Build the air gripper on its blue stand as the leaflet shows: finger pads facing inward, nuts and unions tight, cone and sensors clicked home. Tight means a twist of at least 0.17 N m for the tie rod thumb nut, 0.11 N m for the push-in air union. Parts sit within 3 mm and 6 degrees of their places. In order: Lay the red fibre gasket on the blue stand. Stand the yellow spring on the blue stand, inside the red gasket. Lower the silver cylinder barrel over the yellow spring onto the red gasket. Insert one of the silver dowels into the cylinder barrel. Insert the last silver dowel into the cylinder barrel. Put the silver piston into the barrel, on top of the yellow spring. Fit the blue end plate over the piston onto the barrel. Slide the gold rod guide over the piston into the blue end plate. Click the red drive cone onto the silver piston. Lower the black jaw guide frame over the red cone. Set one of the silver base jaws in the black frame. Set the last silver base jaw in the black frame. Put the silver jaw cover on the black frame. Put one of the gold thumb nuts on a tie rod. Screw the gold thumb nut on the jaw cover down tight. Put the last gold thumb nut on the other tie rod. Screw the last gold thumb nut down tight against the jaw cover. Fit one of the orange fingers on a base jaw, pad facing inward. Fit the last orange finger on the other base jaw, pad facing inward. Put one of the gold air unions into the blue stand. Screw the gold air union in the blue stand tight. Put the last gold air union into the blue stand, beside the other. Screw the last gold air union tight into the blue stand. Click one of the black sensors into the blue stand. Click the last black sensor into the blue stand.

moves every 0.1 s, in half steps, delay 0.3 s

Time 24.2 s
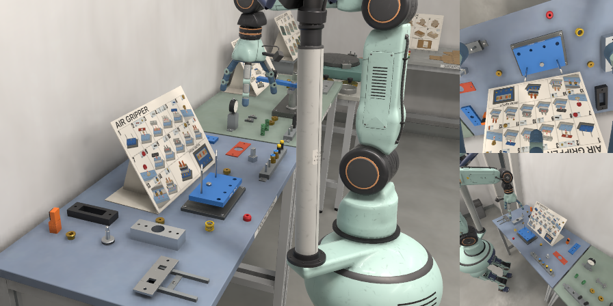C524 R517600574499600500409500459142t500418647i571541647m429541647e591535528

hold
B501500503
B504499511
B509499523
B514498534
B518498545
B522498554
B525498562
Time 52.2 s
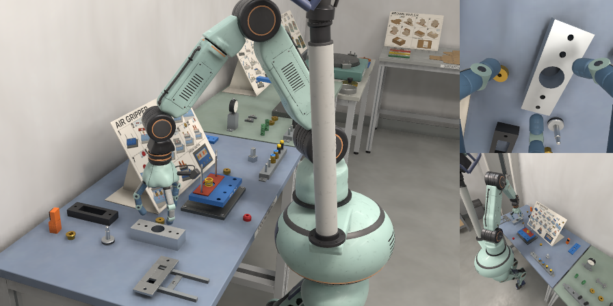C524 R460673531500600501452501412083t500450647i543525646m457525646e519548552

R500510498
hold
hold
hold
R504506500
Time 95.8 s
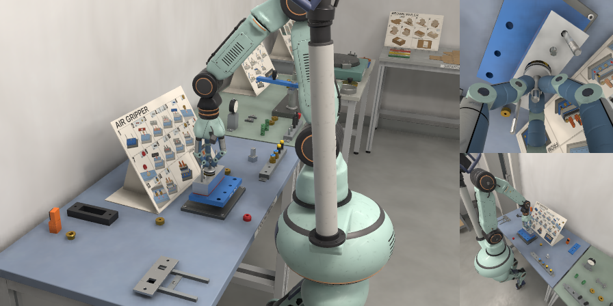C524 R491660586503600505406501535006t500489646i509505646m490506646e548537564

R500510500
R500510500
R500508500
R502508500
R502510500
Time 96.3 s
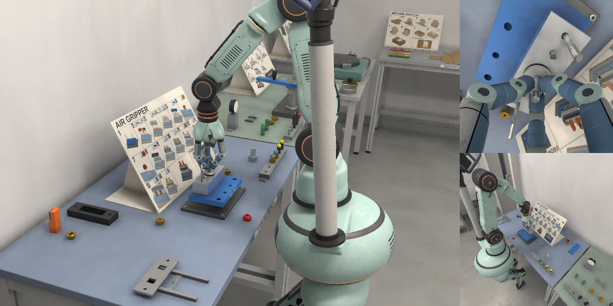C524 R491662586503600505406501535006t500489646i509505646m490506646e546537565

R500510500
R500508500
R500506500
hold
hold
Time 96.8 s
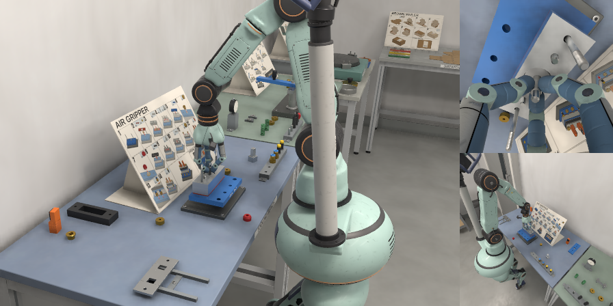C524 R491665586503600505406501535006t500489646i509505646m490506646e544538565

hold
R500500500t500509496i490495495m510492494
Rt500501500i499500500m501500500
Rt500498500i502501500m498501500
Rt500496499i503502499m497502499
Rt500493499i506503499m494503499
hold
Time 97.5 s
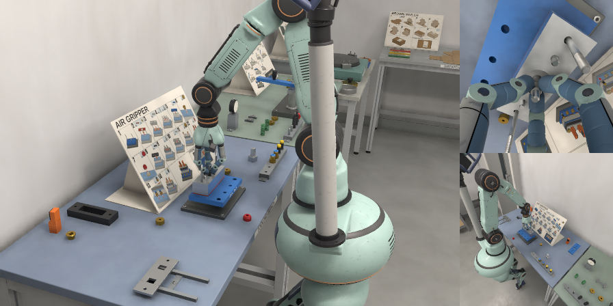C524 R491666586503600505406501535008t500488647i510506646m490507647e544538566

Ri504502501m496501500
Rm499500500
hold
hold
R500486500
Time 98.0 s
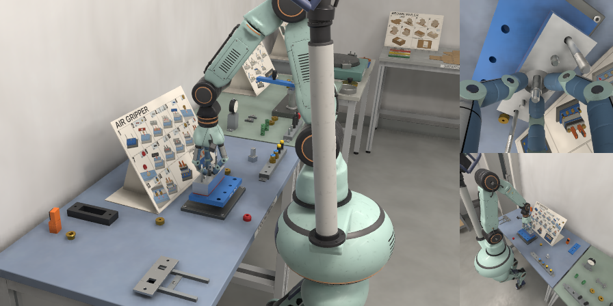C524 R491666586503600505406501535022t500481646i516510646m483510646e544538566

R500468500
R500446500
R500430500
R500436500
R500450502t500493500i506503500m494503500
R499464514t500481500i516509500m484509500
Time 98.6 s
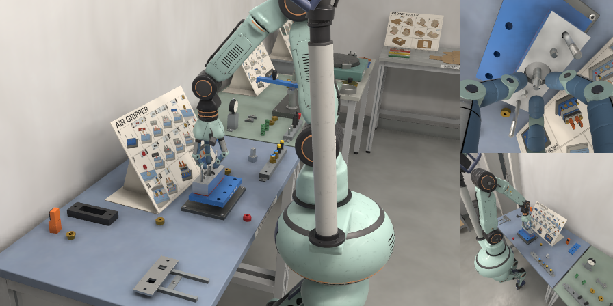C524 R491659586503600505406501535022t500481646i517510646m483510646e549537564

R498472530t500471500i526515500m474515500
R496482558
R496490584
R498498586t500496500m495503500
R497502574500500500500
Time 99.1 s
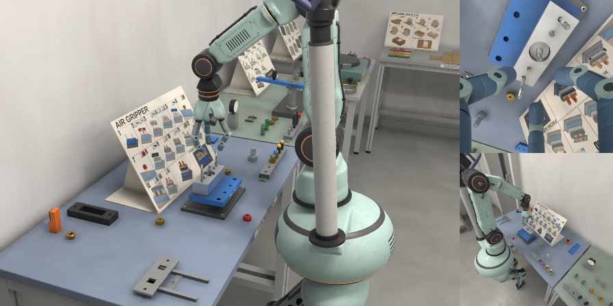C524 R491646589503600505406501535056t500462647i530518647m470517647e557536561

R498504554
R499504546
R500506560502496500500
R499508582502494500500
R500512596500488500500
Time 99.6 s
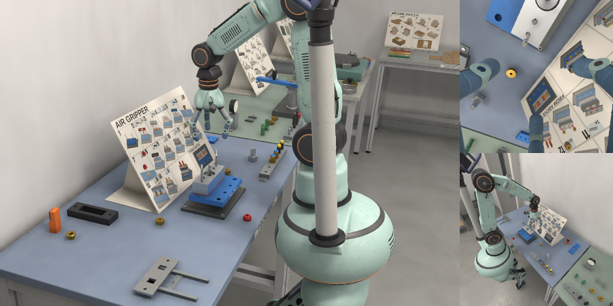C524 R490645609503600504406501535084t500450646i543525646m457525647e550537565

R501514602500480500500
R505514600500474500500
R506512592500470500500
R507510568500472500500
R505508546500478500500
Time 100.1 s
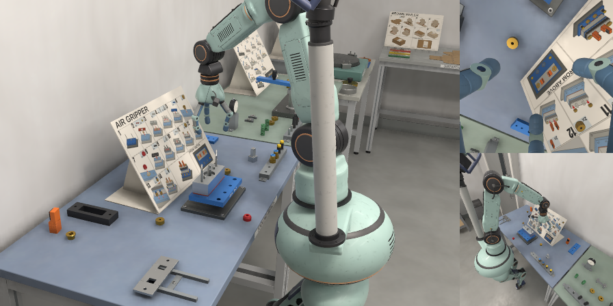C524 R490647631503600504403502526084t500450646i543525646m457525647e541540576

R505510544500476500500
R504514556500468500500
R497522576500456500500
R490530593498446500500
R484536597498442500500
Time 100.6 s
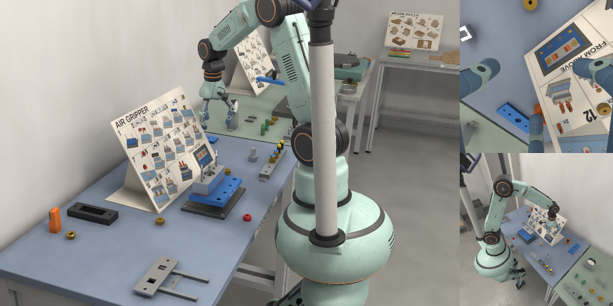C524 R492650649502600503400502501084t500450646i543525646m457525647e536545587

R480540596498442500500
R478538584500446500500
R479534570500454500500
R481524551500466502500
R485520539500474502500
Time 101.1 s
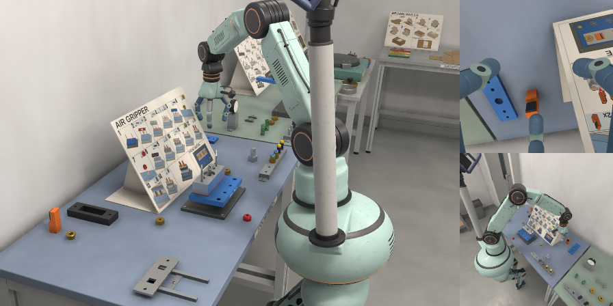C524 R489658673501600501411502454084t500450646i543525646m457525647e529558606

R481526547500470502500
R476538562500460502500
R473552574500452502500
R471560576500452502500
R478564560500462502500
